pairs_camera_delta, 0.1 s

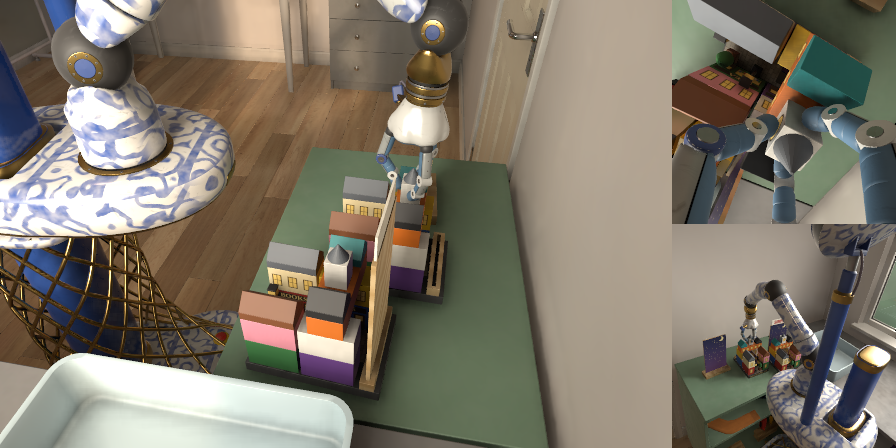R 116 -67 776, -7 76 64, 96 22 -15, 27, tips 0 -13 146, 22 12 146, -22 13 147. Base. Camera 649, -1 -76 -65

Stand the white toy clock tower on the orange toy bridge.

position x=-1 y=+0 z=+0 grip=-15 thumb thumb_x=+0 thumb_y=+2 thumb_z=+0 index index_x=-4 index_y=-1 index_z=-1 middle middle_x=+4 middle_y=-1 middle_z=-2 | base forward=+0 left=+0 turn_left=+0.0
